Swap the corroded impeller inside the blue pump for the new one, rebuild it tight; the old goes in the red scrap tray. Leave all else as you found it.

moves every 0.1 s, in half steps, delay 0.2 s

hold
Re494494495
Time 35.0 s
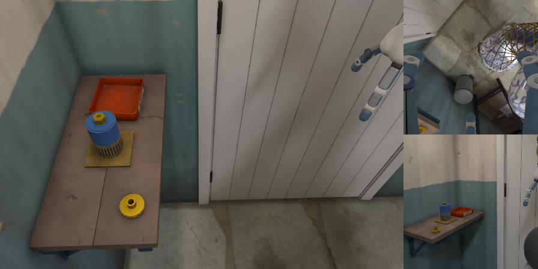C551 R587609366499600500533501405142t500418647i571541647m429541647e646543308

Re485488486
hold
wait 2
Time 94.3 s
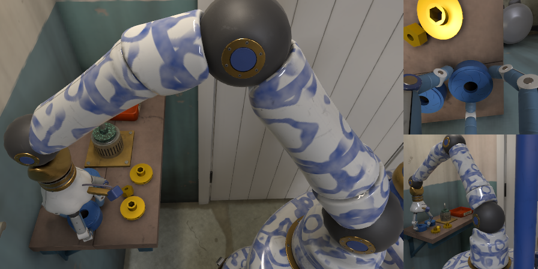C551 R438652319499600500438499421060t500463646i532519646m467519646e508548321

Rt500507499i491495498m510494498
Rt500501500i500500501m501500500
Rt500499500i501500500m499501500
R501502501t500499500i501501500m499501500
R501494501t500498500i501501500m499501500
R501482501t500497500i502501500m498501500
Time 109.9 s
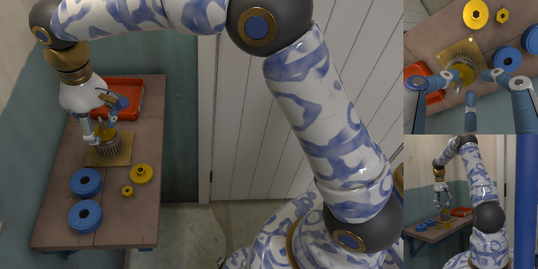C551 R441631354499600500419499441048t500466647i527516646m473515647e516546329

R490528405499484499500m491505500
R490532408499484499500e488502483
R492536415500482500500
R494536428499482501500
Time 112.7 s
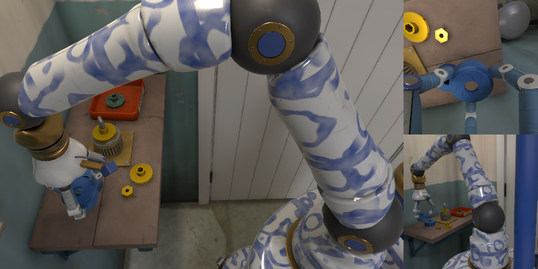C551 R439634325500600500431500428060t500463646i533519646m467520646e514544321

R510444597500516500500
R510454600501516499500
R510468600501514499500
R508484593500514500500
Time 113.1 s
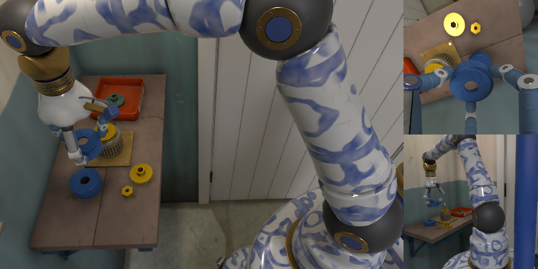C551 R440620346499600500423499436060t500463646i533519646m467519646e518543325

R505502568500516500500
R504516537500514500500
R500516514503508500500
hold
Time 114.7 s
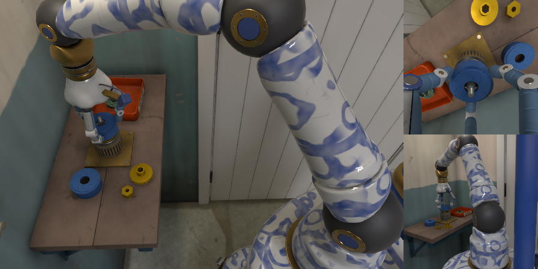C551 R442634364500600500415500447060t500463646i533519646m467519646e514549334

R500512500
R500506500
hold
R500502500
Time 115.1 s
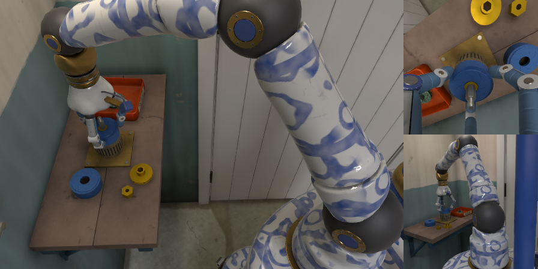C551 R442637364500600500415500447060t500463646i533519646m466519646e514549334

hold
Rt500511497i485492496m515491496
Rt500504499i495497499m505497499
Rt500499500i501500500m499500500
Rt500499500i501501500m499501500
Rt500498500i501501500m499501500
R500494500t500498500i502501500m499501500
R500480500t500494500i505503500m496503500
R501458499500496500500t500492500i507504500m493504500e514492502
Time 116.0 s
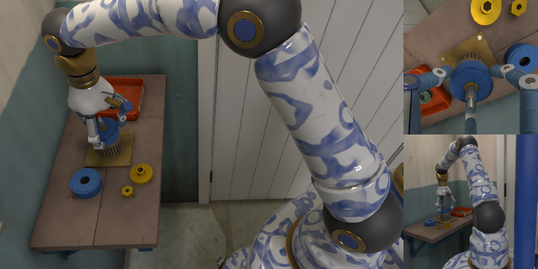C551 R442637364500600500415500447065t500460646i535520646m464521646e514549334

R507438496499490501500t500493500m495503500e521486498
R526428478499484499500e535470481
R546434458499478499500
R561470445500476500500
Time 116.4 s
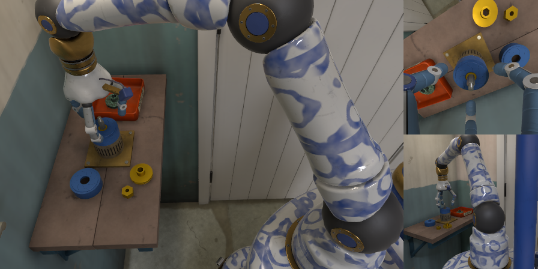C551 R444627363499600500418499443079t500453646i541524646m459524646e517547334

R569510441500476500500
R559548446499474499500
R548576458499474499500
R530586474499476499500
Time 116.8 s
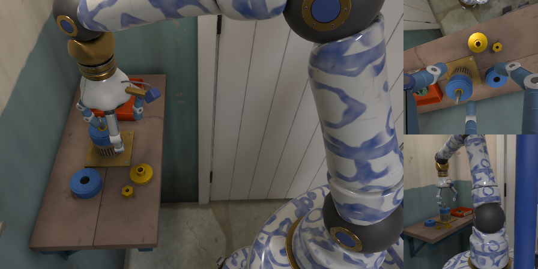C551 R457624351499600500430500429080t500452646i542524646m459524646e529538325

R518582484499476499500
R508564491500474500500
R503542497500476500500
R500520500500486500500
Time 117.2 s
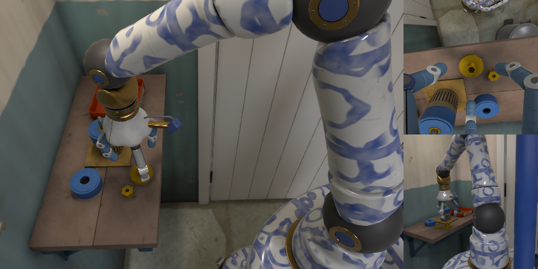C551 R463643346500600500446500416080t500452646i542524646m459524646e529538325

R500506500
hold
hold
R500506500t500503500i498498500m502498500
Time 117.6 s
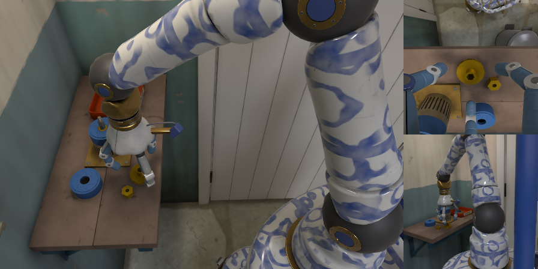C551 R463646346500600500452500412080t500452646i542524646m459524646e528538326

R500514500500498500500t500508500i493496500m507496500
R500518500t500512500i490494500m510494500
R500518500500500500500t500512500i490494500m510494500
R500514500500502500500t500511500i490494500m510494500
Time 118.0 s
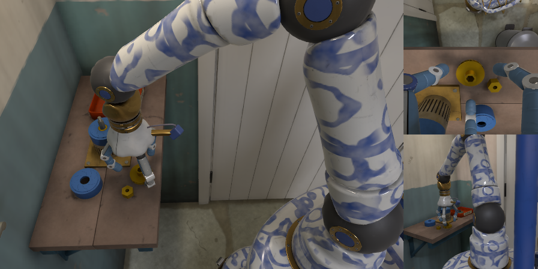C551 R463648346500600500453500412071t500457646i538522646m462522646e528539327

R500508500t500511500i490494500m510494500
Rt500511500i490495500m510494500
Rt500511500i490494500m510494500
R500500500t500511500i490494500m510494500
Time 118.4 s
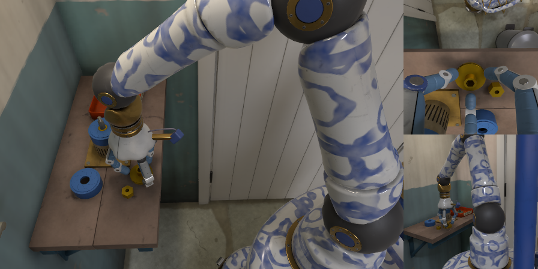C551 R463650346500600500452500412039t500474646i524514646m476514647e526540328

Rt500511500i490494500m511494500
Rt500501499i498499499m502499499
Rt500506497i492496496m508496496
Rt500509496i488493494m512493493
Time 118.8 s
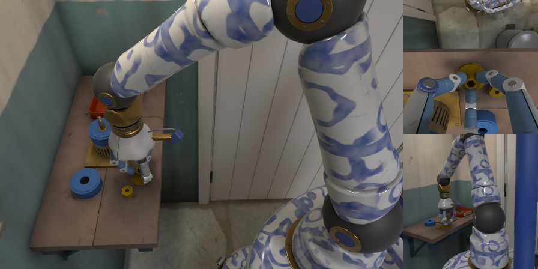C551 R463650346500600500452500412017t500485646i515508646m486508646e526540328

R500498500t500510496i488493494m513493494
R500488500
R499474501500504500500t500509496i488493494m512493494
R497450503500514500500
R493428507500522500500i488493493m512493493
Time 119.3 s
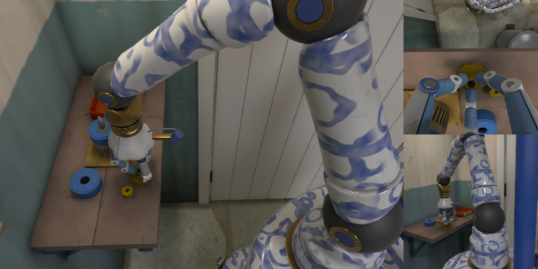C551 R463650346500600500452500412012t500487645i513507645m488507646e527539328

R483410515500526500500t500511495i486492492m514492492
R472402526500526500500t500512494i484491491m516491491
R457408539500526500500m516491490
R445420550500528500500
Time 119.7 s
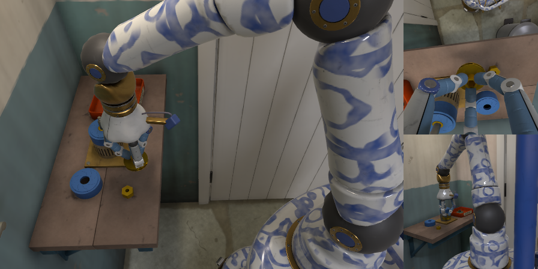C551 R461635347499600500440500420012t500487646i513507646m488507646e531537324

R432446557500528500500
R432472560501526499500
R449498545501526499500
R470516526500524500500
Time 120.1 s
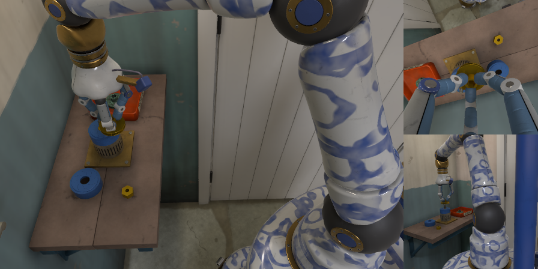C551 R450618357499600500425499434012t500487646i512507646m488507646e524541328

R486514512501516501500
R496506504501506501500
hold
hold
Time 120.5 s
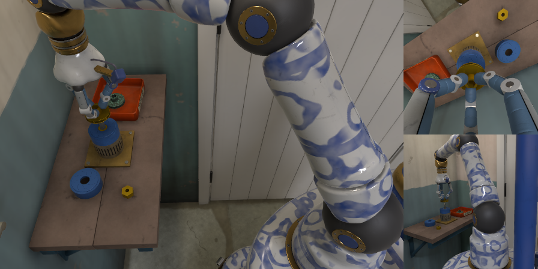C551 R442619364500600500415500447012t500487646i512507646m488507646e516547332

R500508500
R501518499
R501522499
R500520500
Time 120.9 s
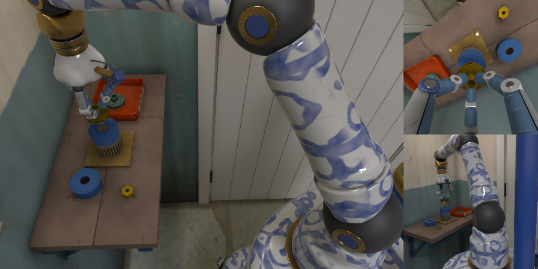C551 R442620364500600500415500447012t500487646i512507646m488507646e516547332

R500518500
R500514500e502502510
hold
hold
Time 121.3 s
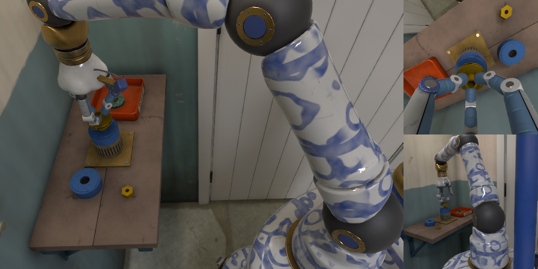C551 R442624364500600500415500447012t500487646i512507646m488507646e516547332

hold
R500510500
R500520500
R500522500
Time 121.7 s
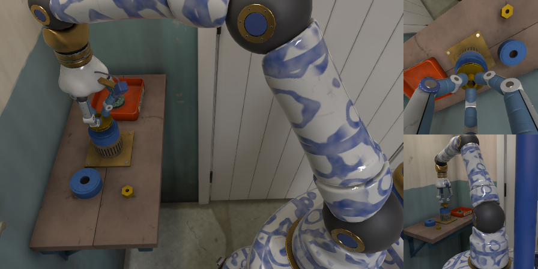C551 R442625364500600500415500447012t500487646i512507646m488507646e516548334

R500516500
R500508500
hold
hold
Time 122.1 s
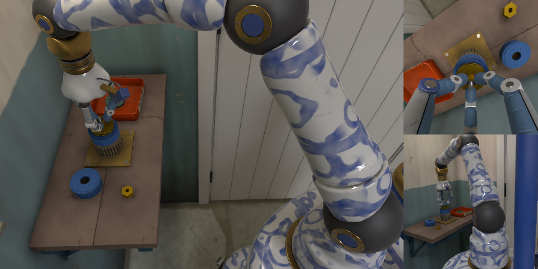C551 R442629364500600500415500447012t500487646i512507646m488507646e516548334

Rt500506497i492496496m508495496
R500502500500498500500t500499500i499500500m501500500
Ri501500500m499500500
R500500500500500500500t500499500i501501500m499501500
R500494500t500498500i502501500m498501500
R499484499500502500500t500497500i502501500m498501500
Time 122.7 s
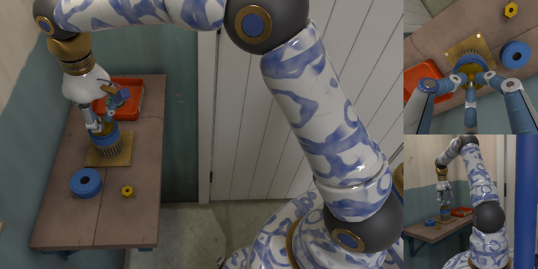C551 R442630364500600500415500447015t500485646i514508646m487508646e516548334

R494470486500504500500t500491500i507504500m493504500
R489464468500506500500t500486500i512507500m488507500
R480482440500506500500t500483500i516509500m484509500
R472510419500508500500t500482500i517510500m483510500
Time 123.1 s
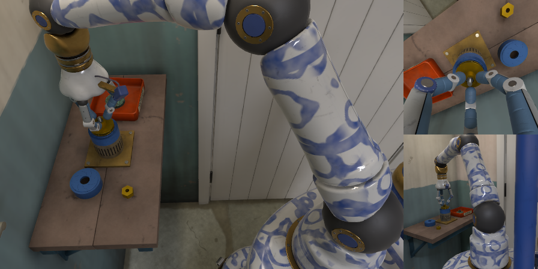C551 R441626363500600500414500448022t500481646i516509646m484509646e516548333

R472538416500510500500t500482500i517510500m483510500
R475558424500510500500t500485500i513508500m487508500
R481572444500510500500
R488574464499510501500
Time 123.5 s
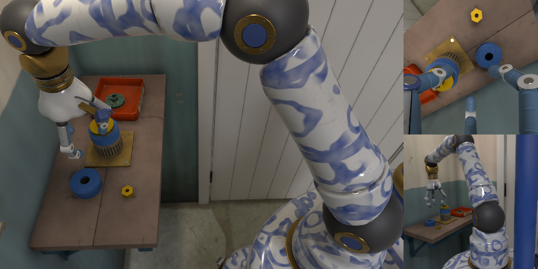C551 R436629345500600500411500455071t500456646i538522646m463521646e512547326

R495558482499510501500m498501500
R498538493500508500500
R500520500500506500500
hold
